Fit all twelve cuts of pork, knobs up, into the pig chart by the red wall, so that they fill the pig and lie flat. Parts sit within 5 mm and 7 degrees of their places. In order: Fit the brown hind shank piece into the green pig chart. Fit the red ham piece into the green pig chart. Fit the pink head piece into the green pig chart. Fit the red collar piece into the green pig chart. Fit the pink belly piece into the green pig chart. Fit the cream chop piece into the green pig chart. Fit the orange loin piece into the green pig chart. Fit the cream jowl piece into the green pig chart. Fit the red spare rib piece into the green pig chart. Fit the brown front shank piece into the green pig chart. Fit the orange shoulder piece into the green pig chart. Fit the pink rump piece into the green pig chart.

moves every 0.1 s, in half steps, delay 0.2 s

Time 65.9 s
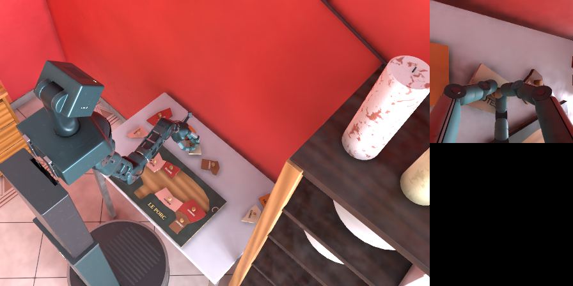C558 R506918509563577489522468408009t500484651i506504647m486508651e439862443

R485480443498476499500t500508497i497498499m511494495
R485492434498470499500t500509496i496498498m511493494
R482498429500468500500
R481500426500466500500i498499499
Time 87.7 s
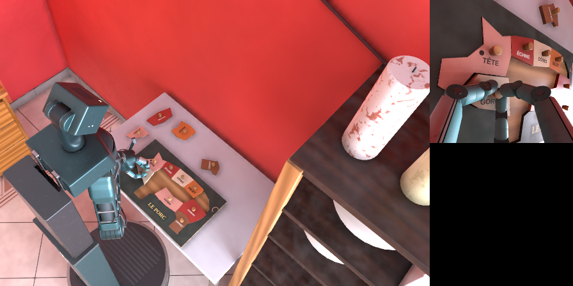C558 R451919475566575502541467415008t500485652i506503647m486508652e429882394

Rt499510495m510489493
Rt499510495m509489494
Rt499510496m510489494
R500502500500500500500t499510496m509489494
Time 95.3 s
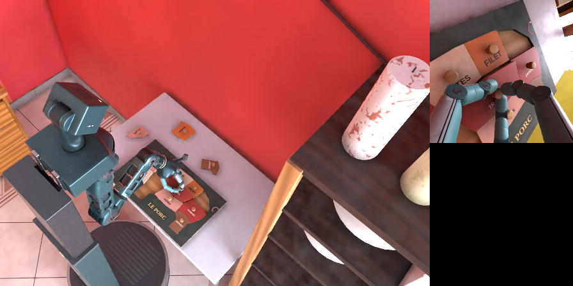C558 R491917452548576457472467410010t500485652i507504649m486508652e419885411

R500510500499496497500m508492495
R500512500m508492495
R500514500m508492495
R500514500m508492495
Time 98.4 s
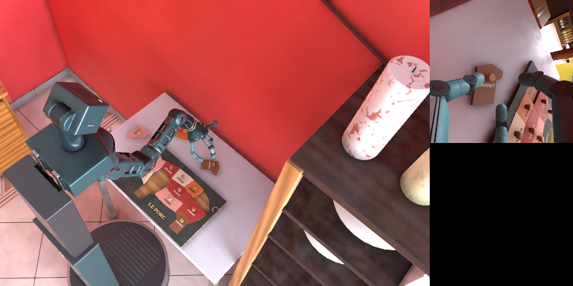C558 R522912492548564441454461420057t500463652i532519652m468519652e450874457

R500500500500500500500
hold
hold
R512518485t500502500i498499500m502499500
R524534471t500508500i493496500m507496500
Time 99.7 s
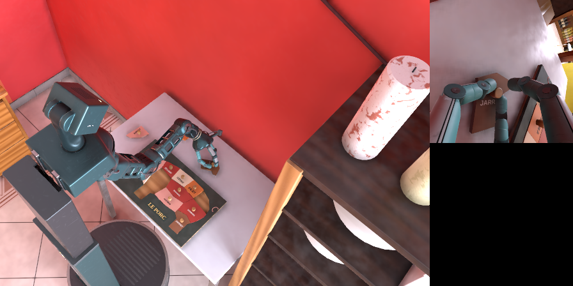C558 R528922487548564440453462421021t500482652i517510652m483510653e452874454

Rt500505498i494497498m507496497
Rt500509495i490494494m512493493
R499498502
R496480500t500509496m512493494
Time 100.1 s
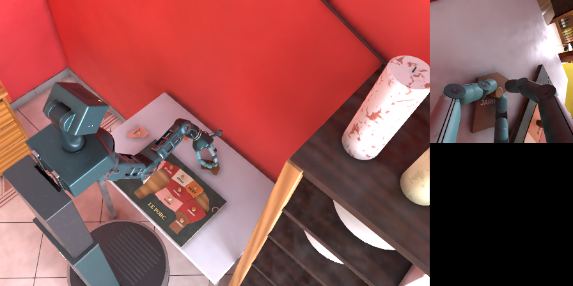C558 R528922486548564440453462421015t500483652i513507650m486508652e452874454

R489460500500498500500
R473452503498492499500i499499500
R455456504498486499500t500509496
R433468507498480499500
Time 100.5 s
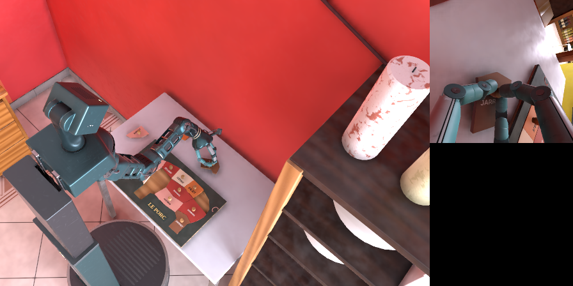C558 R527919487548564441453462420008t500484651i505503646m487508651e451875454

R414480506496476499500
R400490503496472499500
R396498499496470500500
R397502490496468500500
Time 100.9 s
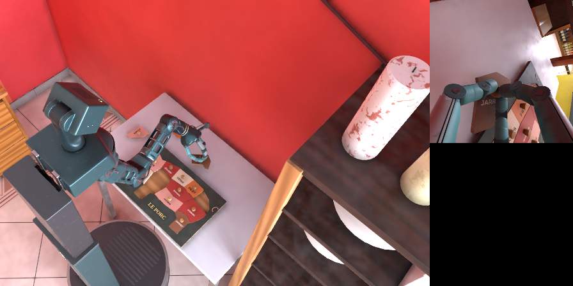C558 R513911488557563448465461415007t500484651i504503646m487508651e442880447

R400502481494468500500
R405502468496468499500
R409502459496468499500
R413500447496466500500
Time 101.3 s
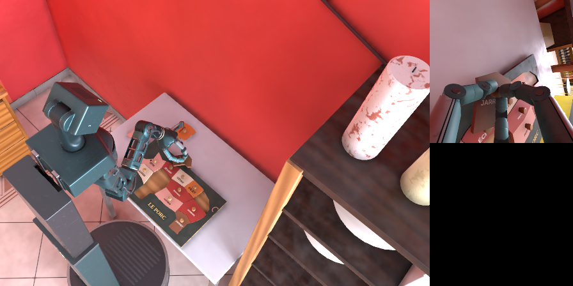C558 R494910488567562459483459410007t500484651i504503646m487508651e430885433

R417500436496466500500
R423502428496468499500
R428504421496470499500
R436504422496472500500
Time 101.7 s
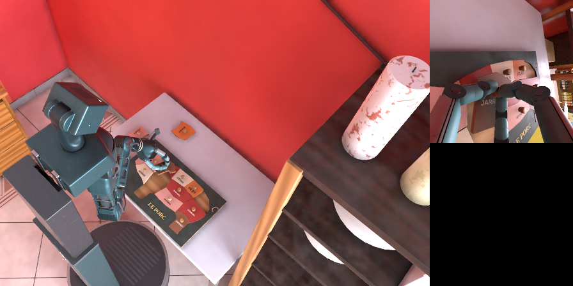C558 R473910477577560478509456410007t500484651i504503646m487508651e425885410

R448506429496474500500
R461514446496482499500
R474520462498488499500
R484524479
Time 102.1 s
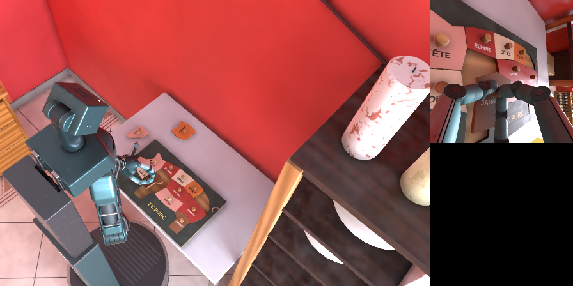C558 R459911461580559494528454416007t500484651i504503646m487508651e434879387

R494522489499496502500
R498512495m511492494
R499504497m511492494
Ri500499500m511492494
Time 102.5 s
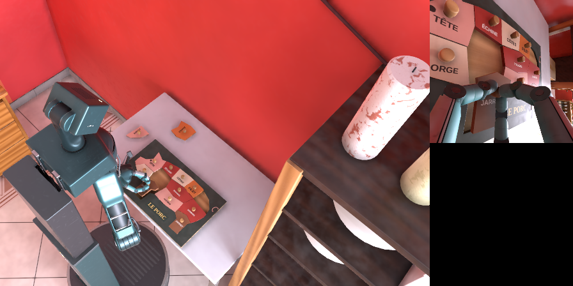C558 R455915456581559499533453418007t500484651i504503646m487508651e444875383

Ri500499499m511492493
R499502502i500499499m511492493
R497508501499502497500i500499499m511492493
R496512499500504496500i500499500m510492494
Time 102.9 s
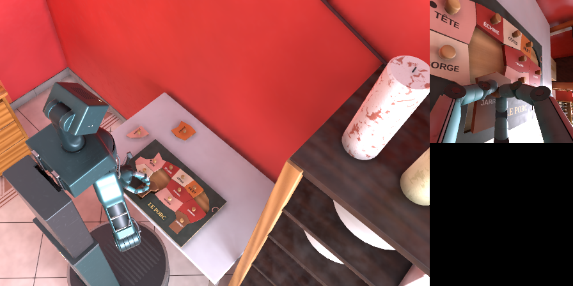C558 R455916456580559499534453418007t500484651i504503646m487508651e444875383

R498514499i500499500m510492494
R500514500i500499500m510492494
R497508501i500498500m510492494
R494504504502500501500i500498500m510492494
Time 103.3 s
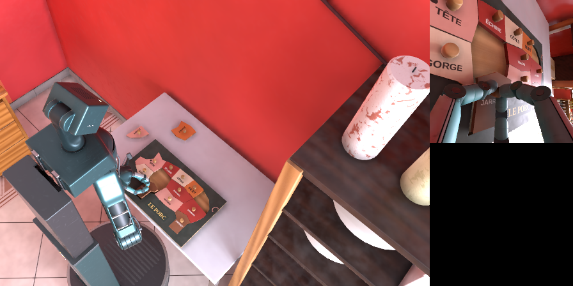C558 R454918456582558498531453418007t500484651i505503646m487508651e445876385

R496502500505500504500i500498500m510492494
R498504495508500507500i500498500m510492494
R498506493509500510500i499498499m510492493
R498506493508500507500i499498499m510492493
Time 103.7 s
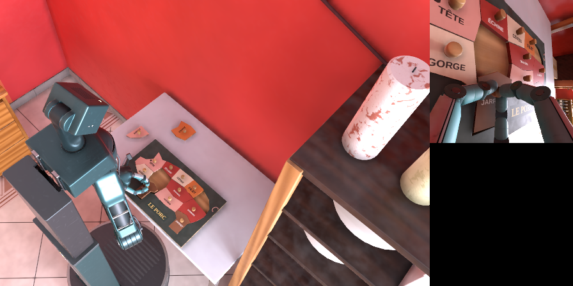C558 R454919456581559499532455416008t500484651i505503647m487508651e446876385

R500504496505500504500i499498499m510492493
Ri499498499m510492494
Ri500498499m510492494
Ri499498499m510492494
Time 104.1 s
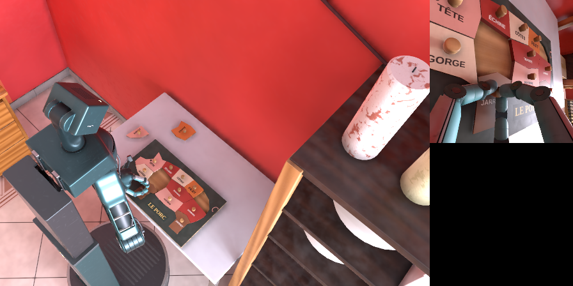C558 R454920454578563502534461414007t500484651i505503647m487508651e448874382

Rt500507497i500498499m508494495
R498500499t500502499i500499500m503498499
R498498499t500499500i501500500m499500500
Rt500499500i501501500m499501500
R500494500t500498500i502501501m498501500
R500484500t500498500i503502501m498501500
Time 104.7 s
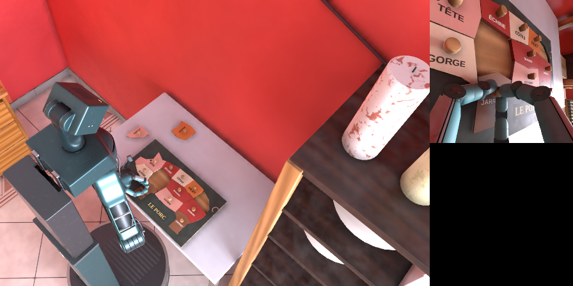C558 R454920454578563502534461415009t500483652i505503647m486508652e448873382

R500474504500502500500t500494500i508505502m495503500
R502468516t500488501i516509504m490506501
R504466534499504502500t500484501i521512504m485508501
R506474556500508504500t500487501i518511504
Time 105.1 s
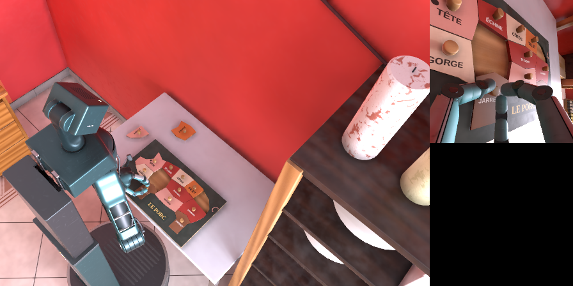C558 R454917455578563501533461414016t500480652i508505647m483510651e448874382

R509484576500510504500t500492500i512507502m492505500
R512494590500512504500
R518498599502514505500i503502500
R522498600502514505500
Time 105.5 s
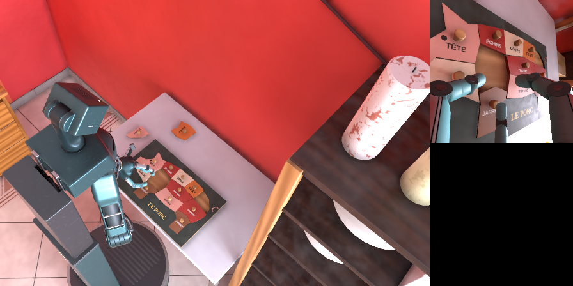C558 R455912465576565497530461413053t500464653i529517652m470517652e434880389

R525498597502514507500
R527498596503512508500
R532500596504512506500
R537500593502514505500
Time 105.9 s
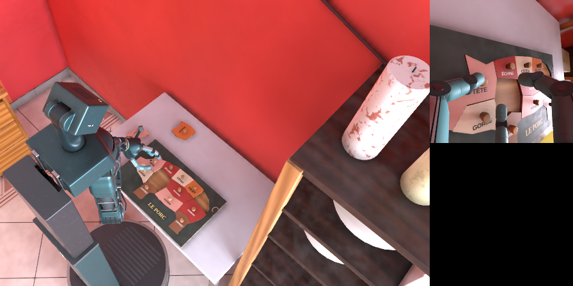C558 R459911484573567491523463410057t500463653i532518652m468518652e426886413

R542498591502514507500
R547498589502512507500
R551500586504512506500
R553500585504512506500
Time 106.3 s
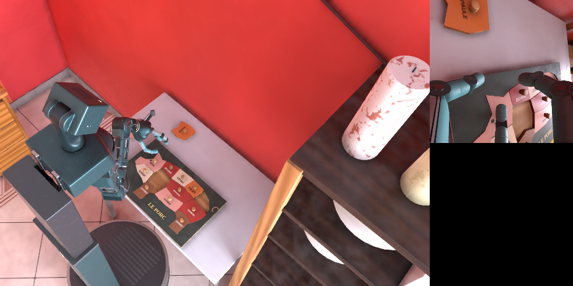C558 R466911504569571484515465408057t500463653i532518652m468518652e427884437

R556500583502512507500
R553500574502512507500
R545502560502510505500
R531502542503506503500
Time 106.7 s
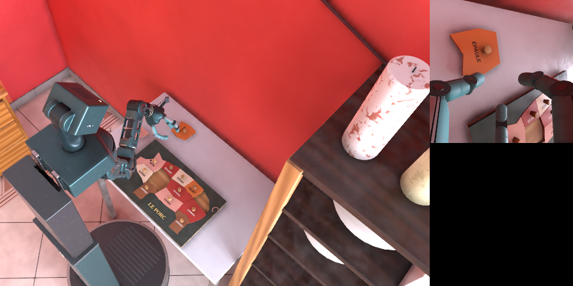C558 R479911524563575478506467406057t500463653i532518652m468518652e432877457

R518500526
R508500512502502501500
hold
hold
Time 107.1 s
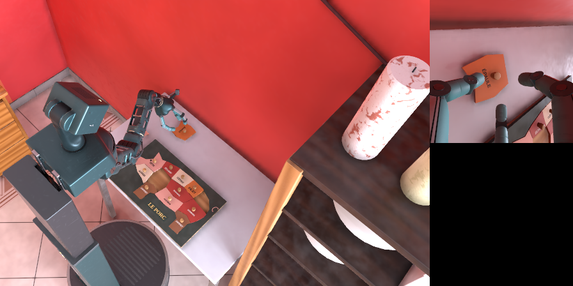C558 R486912534559576475502467405057t500463653i532518652m468518652e437870468

hold
R515518493t500506500i496497500m505497500
R533534487t500511500i491495500m509495500
R536540484t500512500i490494500m510494500
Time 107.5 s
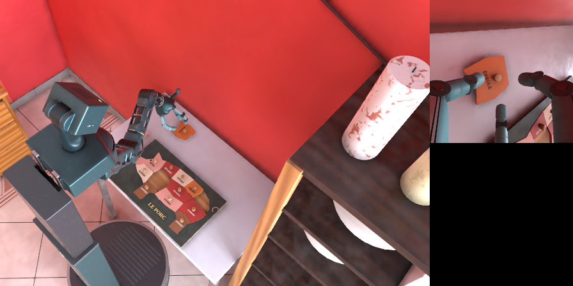C558 R487912535559577475501468405057t500463653i532518652m468518652e437870469

R528536489t500512500i490494500m510494500
R515528493t500512500i490494500m510494500
R505520498t500505500i490494500m510495500
R500510500t500505500i496497500m505497500
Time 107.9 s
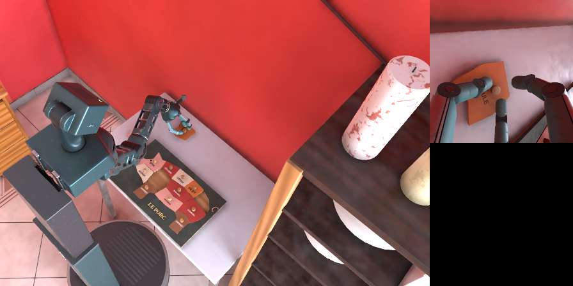C558 R494920532559577475501468405031t500477653i521512652m479512653e440870467

R500504500t500501500i498499500
R500502500t500506498i496498497m505497497
Rt500509496i491495495m510494494
Rt500511494i488493493m513492492
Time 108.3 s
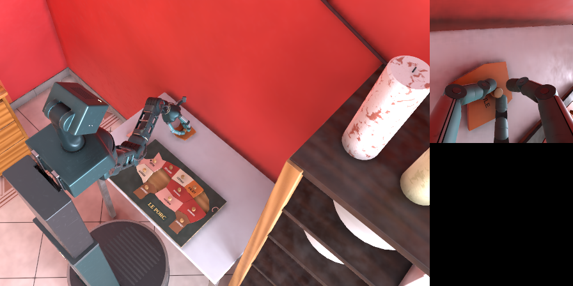C558 R494922532559577475501468405018t500483653i515509653m485509653e440870467

Rt500510495
R500498500t500510495m513493493
R500490500i498499499e501492498
R500474500e501476498
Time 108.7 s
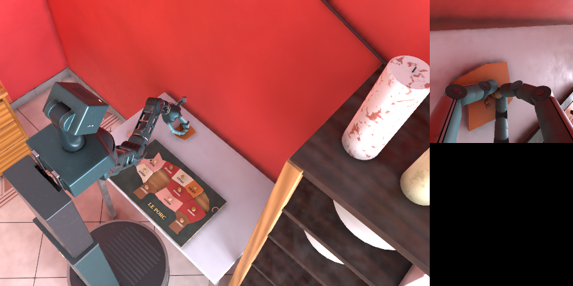C558 R494922532559577475501468405008t500485652i505503647m486508652e440871467

R500458500e500462500
R500448500e500458500
R500452500e500460500
R500458500e501462498
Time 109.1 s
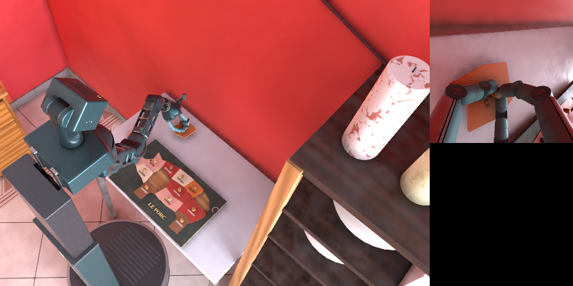C558 R494916532559577475501468405008t500485652i505503647m486508652e440866467

R500460500e499462497
R500462500e499460497
R500466500e500458500
R500476500e500462500
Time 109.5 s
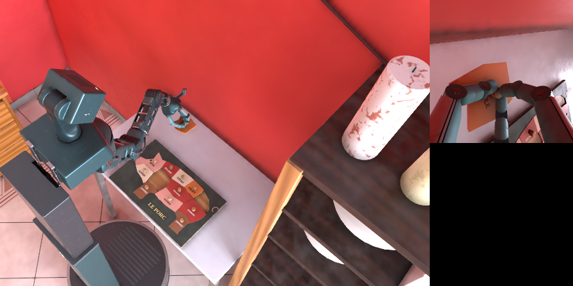C558 R494906532559577475501468405008t500485652i505503647m486508652e440858467

R500488500e500480500
Re499496497
hold
Rt499511495i498500500m512491493
